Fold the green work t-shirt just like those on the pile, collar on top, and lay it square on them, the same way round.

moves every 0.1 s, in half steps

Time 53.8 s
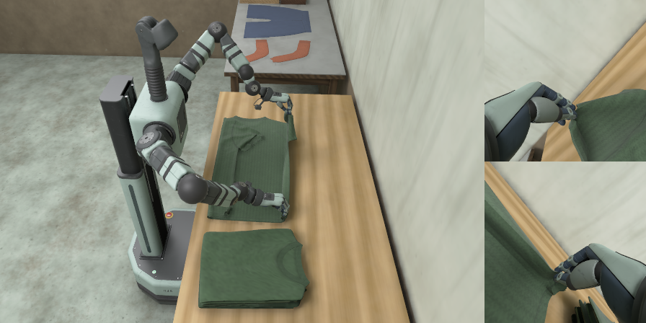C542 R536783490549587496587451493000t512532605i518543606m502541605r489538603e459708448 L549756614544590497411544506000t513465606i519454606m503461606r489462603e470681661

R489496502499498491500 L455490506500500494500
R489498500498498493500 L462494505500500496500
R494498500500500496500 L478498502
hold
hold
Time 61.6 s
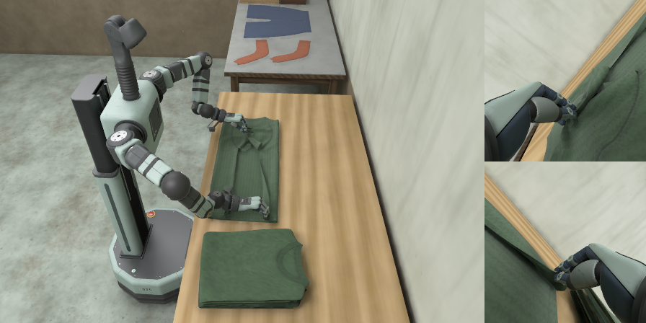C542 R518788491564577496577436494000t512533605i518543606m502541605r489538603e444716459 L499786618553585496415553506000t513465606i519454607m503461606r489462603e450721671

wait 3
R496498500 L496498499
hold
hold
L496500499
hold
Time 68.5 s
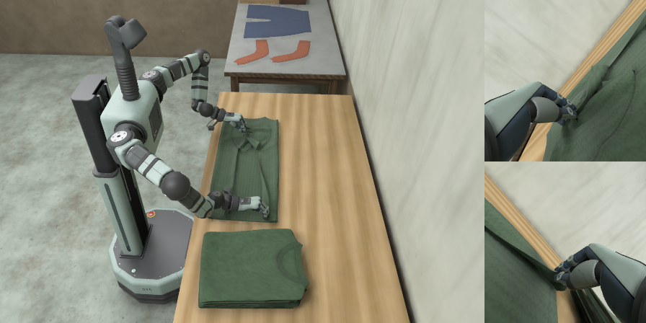C542 R518788492564577496577436495000t512533605i518543606m502541605r489538603e444716459 L497786618549587496413549506000t513465606i519454607m503461606r489462603e448719673

L483500506502500511500
L486498503501500509500
L490502503
hold
hold
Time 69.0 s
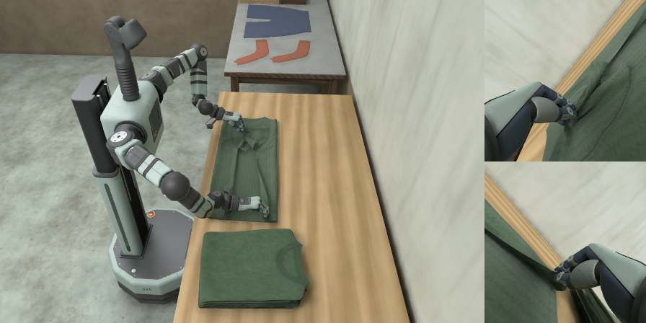C542 R518788492564577496577436494000t512533605i518543606m502541605r489538603e444716458 L495786619544590497410544506000t513465606i519454607m503461606r489462603e445713675

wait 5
Rt506535480 Lr500499500
Rt504526487i498486493m502495496r500504500 Lt503472486i497517492m501505496r500496500
Rt502507496i499500498m502505499r500509500 Lt500493496i499500499m500494499r499490500
Rt501493500i499510500m501512500r500515500 Lt499510499i499493499m500486500r500485500
Rt501490500i500513500m501512500r500511500 Lt498513499i498490499m499486500
Rt501489501i500511499m501511500r500507500 Lt498515499i497492498m499487500
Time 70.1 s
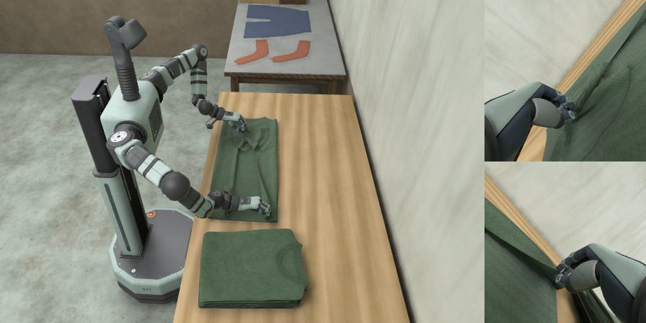C542 R518788492564577496577436495009t513529604i517551606m503551605r489551602e444716458 L495786619544590497410544507008t513470604i519449606m504450605r489449602e445713675

Rt500494500i500505499m501505500r500504500 Lt499507500i499496500m500495500r500496500
Rt500499500i500499500m500501500 Lt500502500m500499500
Lt500499500
Li500501500m500501500
Lt500499500
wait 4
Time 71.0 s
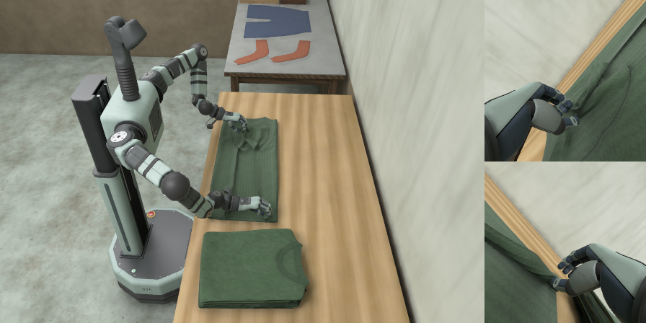C542 R518788492564577496577436495018t513524604i518554605m503555605r489554602e444716458 L495786619544590497410544507018t512476604i518445605m503445605r489445602e445713675

hold
R498494499500500506500t500496500i500504500m500503500r500504500 L496492488500502506500t500504500i500496500m500496500r500496500
R497490501501500515500t500493500i500508500m500507500r500508500 L497486492499502513500t500508500i500493500m500493500r500492500
R496486500503500520500t500490500i500511500m500510500r500510500 L496480499500500517500t500511500i500490500m500490500r500490500e498382467
R494488500502500522500t500489500i500511500m500511500r500510500 L494482504501500520500t500512500i500489500m500489500r500490500
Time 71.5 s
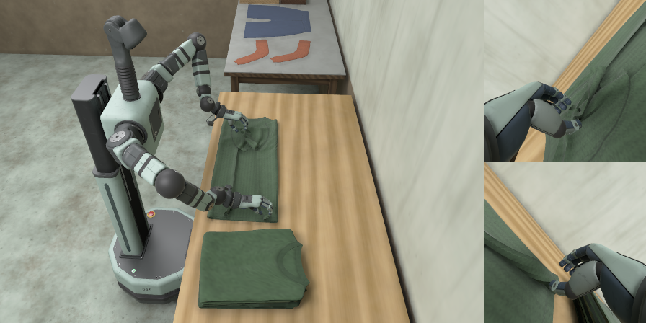C542 R518786492557582496582443494030t513518604i518561605m503561605r489561602e441710456 L495784618537593496407537508031t512482604i518439605m503439605r489438602e445698672

R496488500503500527500t500488500i500511500m500511500r500511500 L498482506503498520500t500511500i500489500m500489500r500489500
R497488501502500533500 L500484504503498525500
R500484500502500535500 L504482501503498527500
R500486500502500535500 L505484498503498527500
R500488506502500535500 L508486490503498525500
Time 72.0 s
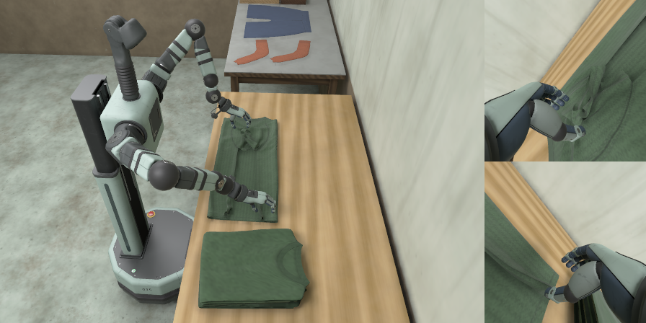C542 R517784492532595498594468494052t513507604i518572605m503572605r489572602e437701456 L495780618516599498402516507052t512493604i518428605m503428605r489428603e446675654

R502486511503502537500 L515486484503500525500
R506486517503502537500 L519488477503500527500
R505490519502500535500 L523488473501500526500
R506490524502500533500e533486543 L525490469501500524500
R507492526502500533500e533492543 L526492465502500522500
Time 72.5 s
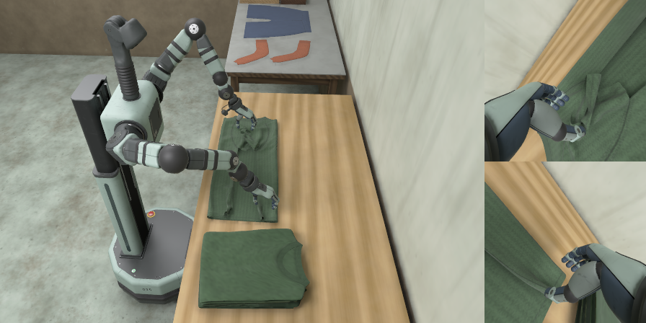C542 R518781497501600500600499493053t513507604i518572605m503572605r489572602e444693466 L501777612493600500400493507053t512493604i518428605m503428605r489427602e448669641

R507494526501500530500 L526494465502500522500
R507494526501500526500 L526496467501500520500
R505496526502500522500 L525496469500500517500
R505496521501500520500 L520496471501500515500
R502496516501500513500 L514498480501500509500
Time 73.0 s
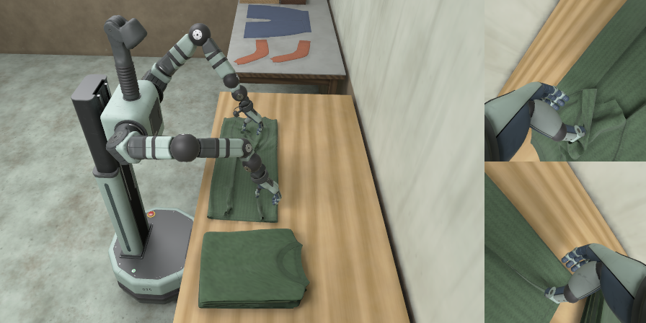C542 R519780504476597502597524493053t513507604i518572605m503572605r489572602e452692477 L508776603475597502403475507053t512493604i518428605m503428605r489427602e454670631

hold
L499498497
R496498499500500500500 L497496501500500500500
R498498499 L497498501
hold
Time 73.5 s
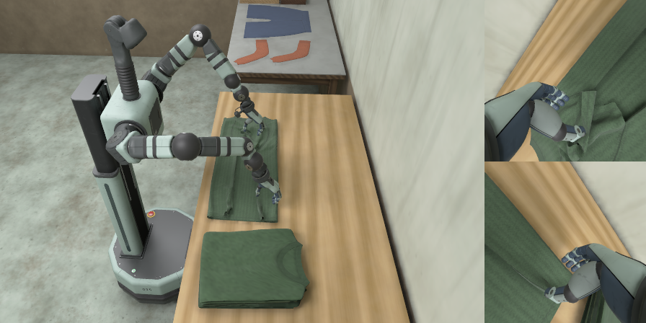C542 R519780504474597502596526493053t513507604i518572605m503572605r489572602e453692478 L508775603474597502404474507053t512493604i518428605m503428605r489427602e454671630

hold
hold
L499500502
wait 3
R496498494 L505498504500498500500
R495500490 L512500507500494500500
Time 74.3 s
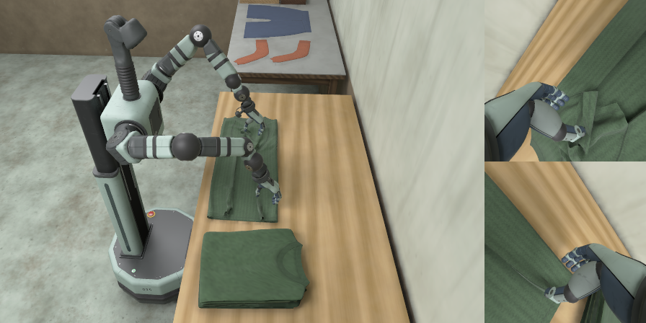C542 R519780503474597502596526493053t513507604i518572605m503572605r489572602e452692478 L509776603474597501404474506053t512493604i518428605m503428605r489427602e455671630

R495500485 L515502506500492500500
R496502483 L517502506500490500500
R496502483 L517504506500490500500
R494504483 L514506508500488500500
R494506483 L512510507500488500500
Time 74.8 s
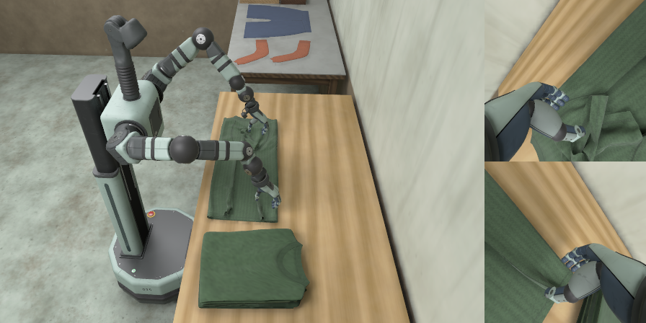C542 R518781499474597502596526493053t513507604i518572605m503572605r489572602e451693476 L514777605474596499404474496053t512493604i518428605m503428605r489427602e457674629

R492508482 L512510507501486498500
R493508484 L510514506501486498500
R492510486 L507516505500484500500
R492512488 L503520503500486500500
R493516491 L499526504500488500500
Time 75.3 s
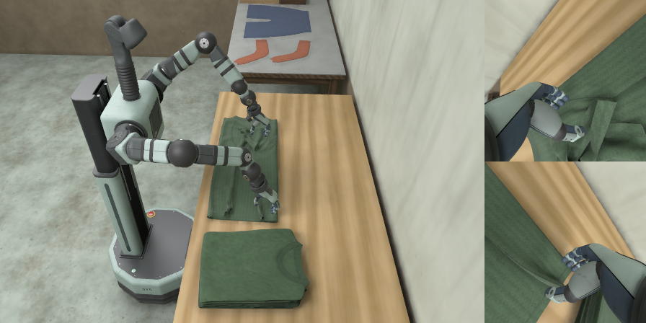C542 R517783495475597502596526493053t513507604i518572605m503572605r489572602e450694473 L516781606474597496405474485053t512493604i518428605m503428605r489427602e460677627

R492520493 L493530502
R490522494 L485532501
R485516499 L471522497
R482508502 L456508496
R478502502 L449500493
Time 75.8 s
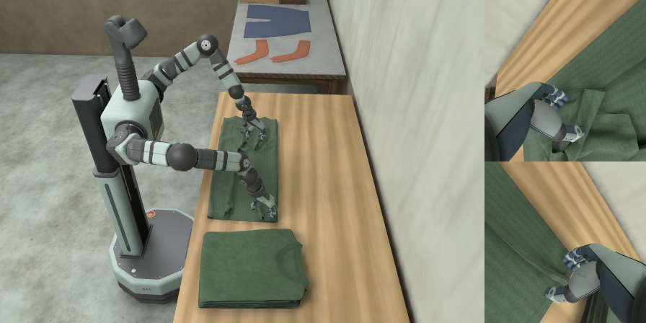C542 R514788494474597502596526493053t513507604i518572605m503572605r489572602e449696471 L510788605474597496405474482053t512493604i518428605m503428605r489427602e461679627

R473500503 L452498492
R473500503 L455498494
R476500501 L457498494
R478500502 L460498493
R480498503 L460498493
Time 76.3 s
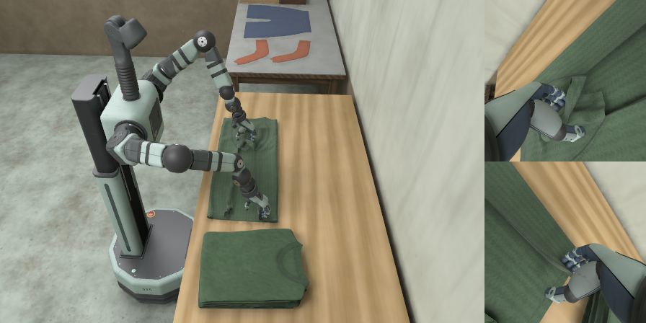C542 R508789494475597502596526493053t513507604i518572605m503572605r489572602e447695468 L500788603475597495405474482053t512493604i518428605m503428605r489427602e459675626

R480498503 L462498494
R480498503 L464498495
R480500501 L467498496
R484500502 L471496497e496498505
R487498501 L474496496e498498506
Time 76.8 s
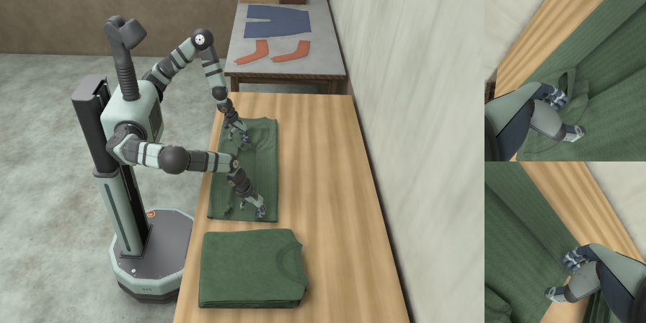C542 R503789495475597502596526493053t513507604i518572605m503572605r489572602e445694466 L490787602475597496405474482053t512493604i518428605m503428605r489427602e457673626

R488498504 L477496498e497498501
R491498501 L485498499e499498497
Le501500498
hold
hold
hold
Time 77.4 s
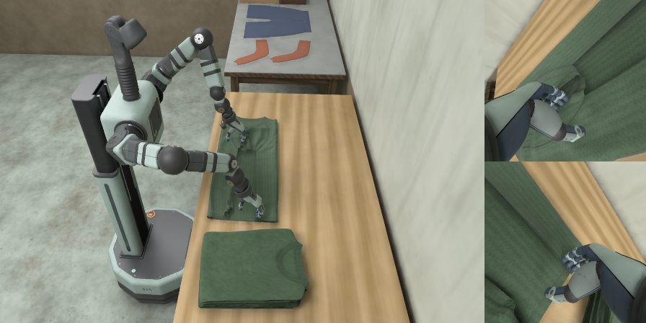C542 R502789495474597502596526493053t513507604i518572605m503572605r489572602e444694465 L488787601475597496405474482053t512493604i518428605m503428605r489427602e456673626

R490496503 L489486502
R484494502 L480472501
R481490504 L484468502499504497500
R482488502 L492474503500508496500
R484488502 L505478508500514494500
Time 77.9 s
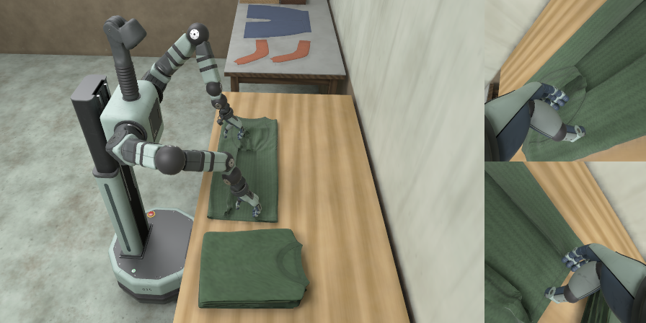C542 R499788495475597502596526493053t513507604i518572605m503572605r489572602e442692464 L485782601476597496405475484053t512493604i518428605m503428605r489427602e452668628

R488486504499500497500e491500490 L516480515501516492500
R488484504500500496500e489498489 L524482522499518491500
R489482502500500496500e488494491 L529484526499520491500
R490478505500500496500 L532488527502520490500
R492478505500500496500 L537492527502518490500
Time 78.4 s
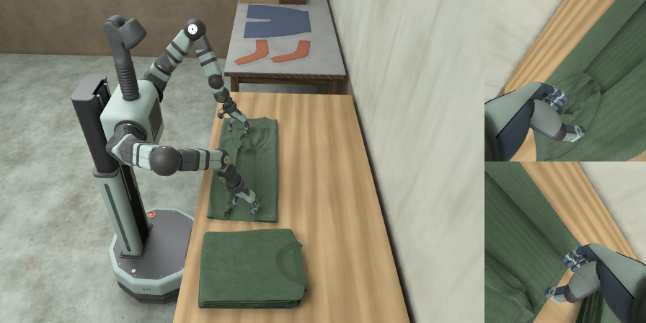C542 R497784495477597502597523493053t513507604i518572605m503572605r489572602e439691461 L491777606482598499402482499053t512493604i518428605m503428605r489427602e449667637

R494478504500500496500 L539498526500512494500
R494478504500500496500 L542504525499506497500
R494478504500500496500 L543510521
R496478505500500496500 L546514520
R497480503 L540514518
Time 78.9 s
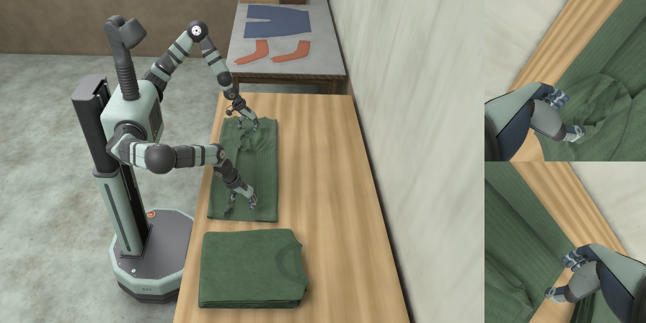C542 R496778497482598502598518493053t513507604i518572605m503572605r489572602e436688460 L504779613486599501401486507053t512493604i518428605m503428605r489427602e451672642

R497482503499500497500 L533512515
L518508509
R497496501
hold
L498498499
hold
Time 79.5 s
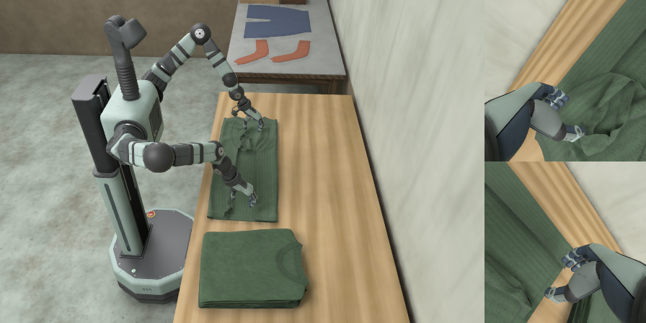C542 R496776497483599501598517493053t513507604i518572605m503572605r489572602e435687460 L509781615486599501401486507053t512493604i518428605m503428605r489427602e454675642

L499498497501504503500
L498500495502506507500
L499500491503506510500
L499500491502508511500
L499500491502508511500
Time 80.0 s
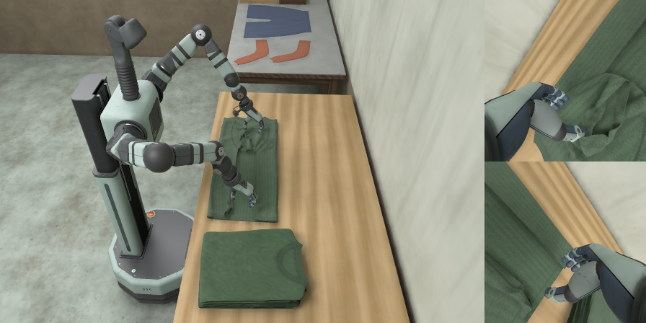C542 R496776497483599501598517493053t513507604i518572605m503572605r489572602e435687460 L509781613480598503403479511053t512493604i518428605m503428605r489427602e455675640

L499500491503508514500
L497502490502510516500
L499504491502512516500
L499504491502512516500
L499506491504512517500
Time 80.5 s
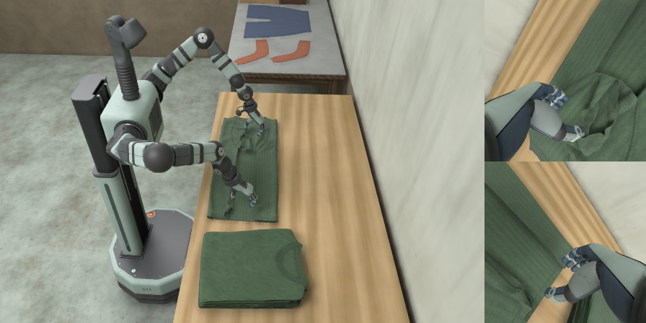C542 R496776497483599501598517493053t513507604i518572605m503572605r489572602e435687460 L509782611467594508408466520053t512493604i518428605m503428605r489427602e458677635

L497508492504510517500
L494512493503510514500
L486518497
L476520501
L464514510500500500500
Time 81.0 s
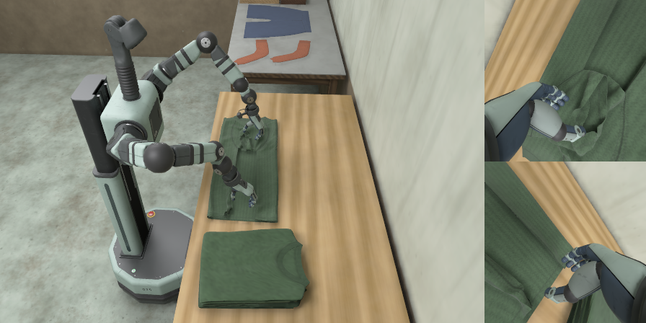C542 R496776497483598501598517493053t513507604i518572605m503572605r489572602e435687460 L507785609458590512413456525053t512493604i518428605m503428605r489427602e460679632

L458504516
L457500518
L459498517
L461498517
L463498518
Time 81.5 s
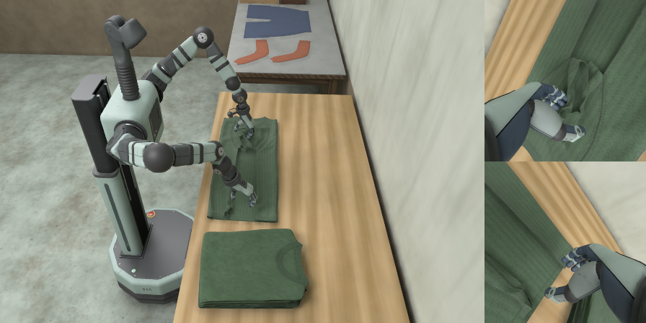C542 R496776497483599501598517493053t513507604i518572605m503572605r489572602e435687460 L496786613458590512413457525053t512493604i518428605m503428605r489427602e456676637

L463498518
L466498517
L468498516e488498521
L470500516
L471500515
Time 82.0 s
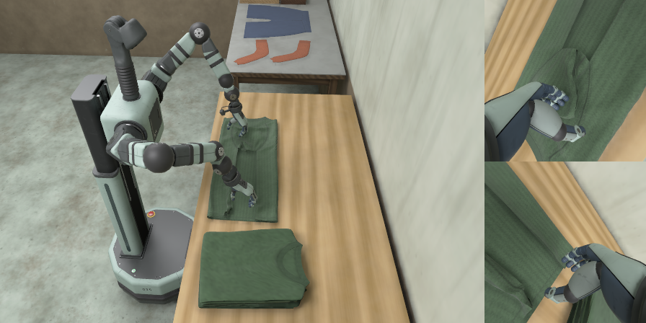C542 R496776497483598501598517493053t513507604i518572605m503572605r489572602e435687460 L487786618458590512414456525053t512493604i518428605m503428605r489427602e452674643

L474498511
L477498510
L481500510
L489500506
hold
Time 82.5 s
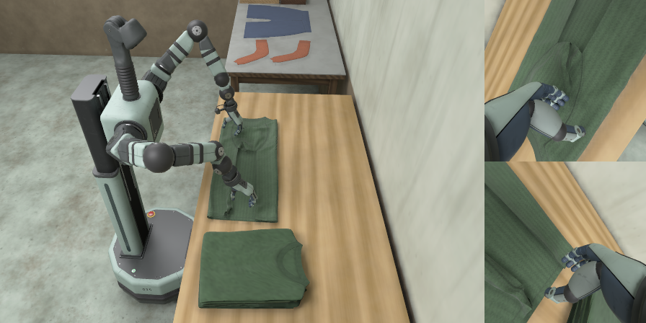C542 R496776497483599501598517493053t513507604i518572605m503572605r489572602e435687460 L482786620458590512413456525053t512493604i518428605m503428605r489427602e450673645

hold
R490496503501492498500t500502500i500499500m500498500r500499500 L494486500498506495500t500498500i500501500m500502500r500501500
R480494507501486498500t500504500m500499500r500498500 L490472498497514490500t500496500m500501500r500505500
R473492509501482498500t500510500i500496500m500498500 L486464497496518488500t501490500i500504500m500502500r500506500
R470492510501478498500t500501500i500501500m500500501 L487466495494520487500t500499500i500499500m500501500r500501500
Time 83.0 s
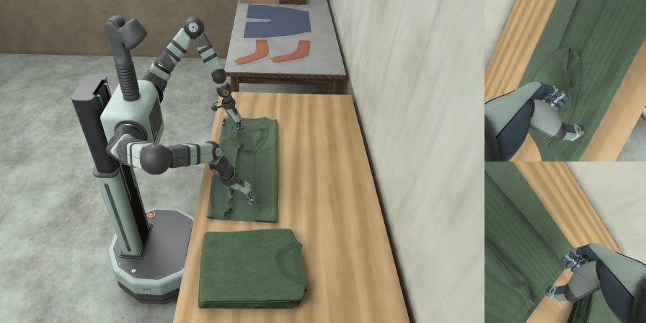C542 R493775498484599500599516501048t513510604i518570605m503571605r489571602e432687458 L481782620464592514414462533048t513489604i518430605m503429605r489431603e445670648

R470492512501476496500i500499500m500499500 L495472492494522489500t500502500i500501500
R469494514501474496500 L504478484493524491500
R466496515501472496500 L513482473493526491500
R464494516501470496500 L519482462493528491500
R463494518501468496500 L525482452493530491500
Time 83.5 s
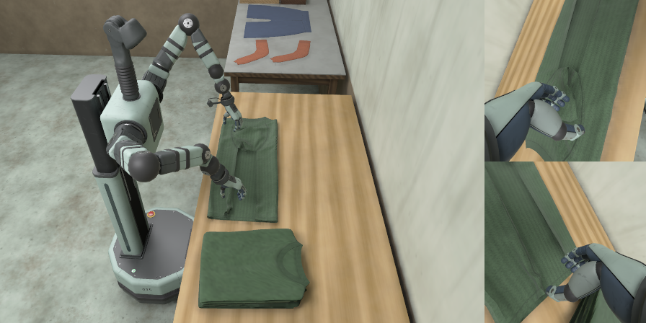C542 R484773501487599498596513526048t513509604i518570605m503570605r489570602e424689452 L483776614476596514420472554049t512491604i518430605m503430605r489430602e441668651

R462494520501466496500 L531482441493530491500
R461496524501466496500 L535484432490530492500
R462498526501464496500 L538486424490532492500
R462498526501464496500 L536488422491532490500
R462498526502464494500e482522485 L533492420492532488500
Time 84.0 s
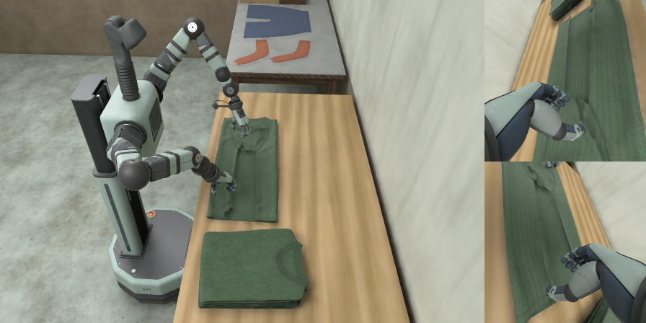C542 R476773507492600496585509552048t513509604i518570605m503570605r489570602e418692447 L492773598487598513436482574049t512491604i518430605m503430605r489430602e448670643

R463498529502464494500e488520487 L524494421491532490500
R464500531503464497500 L516496425490532492500
R466502534503464499500 L513500426491530495500
R467504536503466499500 L511504427494528498500
R469506537503468499500 L511504427496526500500
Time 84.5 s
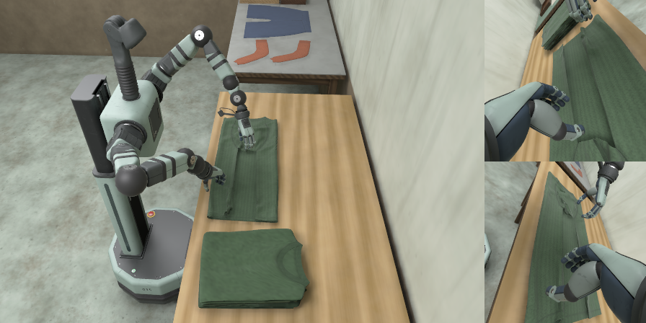C542 R467773514496600496563505577048t513509604i518570605m503570605r489570602e417695445 L499772577496600508459491591049t512491604i518430605m503430605r489430602e457674633

R469508537503468499500 L509506426494526500500
R470510538503468499500 L507508426494526498500
R474510539503468499500 L506510427496526499500
R476510540503470499500 L504510429496524499500
R476510540503472499500 L503512431494522498500
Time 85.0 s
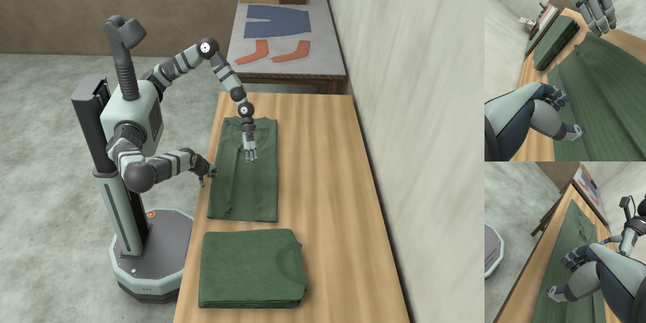C542 R459776525499600498536502593048t513509604i518570605m503570605r489570602e423694448 L502775555498600504484495599049t512491604i518430605m503430605r489430602e463681619

R479510539503474499500 L501512436494522498500e520540458
R479512537503474499500 L498512439496522499500e518540460
R483512534500478500500 L498514444496518499500
R486510531500480500500 L497514447496516499500
R487508529503482499500 L496512455496514499500
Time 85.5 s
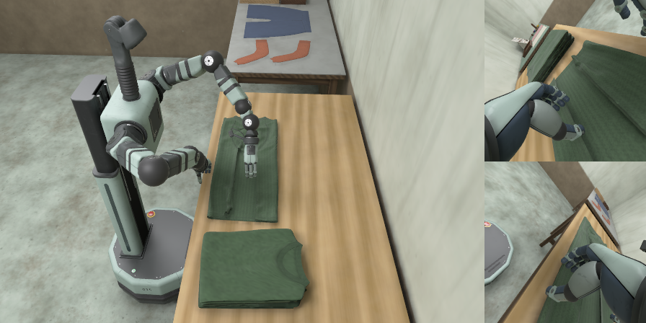C542 R454779534499600499515501599048t513509604i518570605m503570605r489570602e432694454 L502779539500600501502499600049t512491604i518430605m503430605r489430602e467690609

R488506525503486499500 L495508462498512499500
R492504514501492498500 L495504479
L498500495
L499498502498500499500
hold
